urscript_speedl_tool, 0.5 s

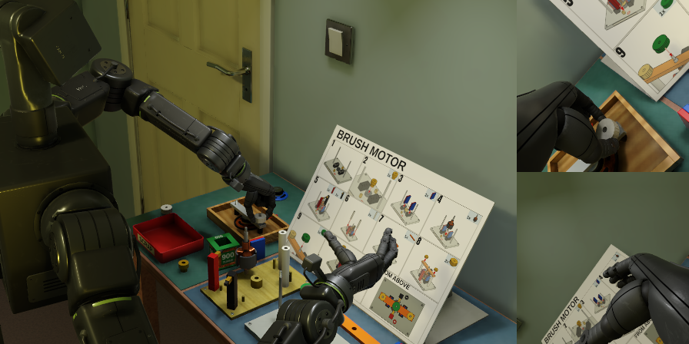R 166 634 1020, -2 -16 99, 100 -1 2, 81, tips 13 -10 103, 18 89 104, 3 90 105, -11 90 102, -24 88 86. L 5 832 1417, -2 100 -1, -89 -2 -45, 10, tips 12 -24 104, 12 -56 105, 6 -38 53, -8 -34 49, -18 -33 44. Base. Camera 884, 0 45 89, 100 0 0

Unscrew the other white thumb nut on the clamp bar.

speedl(in_tool([0.000, 0.000, 0.000, 0.00, 0.00, 0.00]), a=5) # right
rq_move(0) # right
set_thumb([0.000, 0.000, 0.000]) # right
set_index([0.000, 0.000, 0.000]) # right
set_middle([0.000, 0.000, 0.000]) # right
set_ring([0.000, 0.000, 0.000]) # right
set_little([0.000, 0.000, 0.000]) # right
speedl(in_tool([0.004, 0.001, 0.001, -0.02, 0.03, -1.47]), a=5) # left
rq_move(255) # left
set_thumb([0.000, 0.000, 0.000]) # left
set_index([0.000, 0.000, 0.000]) # left
set_middle([0.000, 0.000, 0.000]) # left
set_ring([-0.002, -0.002, -0.001]) # left
set_little([-0.001, -0.002, -0.002]) # left
set_base([0.000, 0.000, 0.002])
